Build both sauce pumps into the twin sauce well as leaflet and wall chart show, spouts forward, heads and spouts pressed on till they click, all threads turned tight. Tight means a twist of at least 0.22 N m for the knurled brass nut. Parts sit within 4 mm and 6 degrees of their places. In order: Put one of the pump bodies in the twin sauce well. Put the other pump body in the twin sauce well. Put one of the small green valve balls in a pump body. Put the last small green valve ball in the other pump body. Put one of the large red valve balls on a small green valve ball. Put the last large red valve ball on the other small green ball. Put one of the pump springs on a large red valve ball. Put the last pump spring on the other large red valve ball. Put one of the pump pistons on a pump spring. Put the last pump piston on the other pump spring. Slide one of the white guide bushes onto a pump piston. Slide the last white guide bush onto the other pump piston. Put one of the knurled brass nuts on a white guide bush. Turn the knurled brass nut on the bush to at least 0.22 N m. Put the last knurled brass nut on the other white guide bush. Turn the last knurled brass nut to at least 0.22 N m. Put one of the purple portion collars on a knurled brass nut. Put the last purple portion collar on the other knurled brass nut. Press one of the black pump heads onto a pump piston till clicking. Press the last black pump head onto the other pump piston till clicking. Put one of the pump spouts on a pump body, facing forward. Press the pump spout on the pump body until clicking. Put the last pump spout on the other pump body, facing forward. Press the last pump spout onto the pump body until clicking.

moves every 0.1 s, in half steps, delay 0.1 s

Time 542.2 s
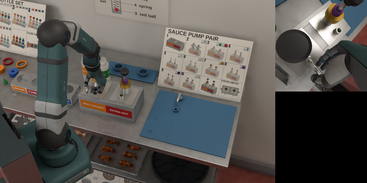C546 R438798548442580515576560476022t515528624i521566625m504565625e430676484

R496508491
R501502494
R505500496
R506500497
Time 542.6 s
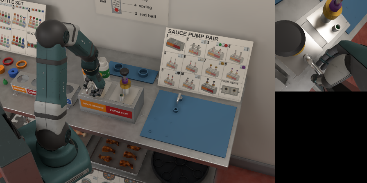C546 R437799546442580517576560477022t515528624i521566625m504565625e429675482

R505500499
R505500499
hold
hold
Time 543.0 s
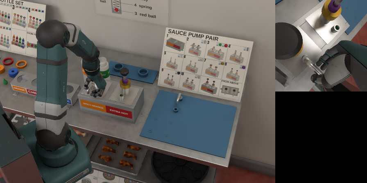C546 R438800546442580517576560477022t515528624i521566625m504565625e430675482

R497500501
R492500502
R494500503495496501500
R498500503489490503500
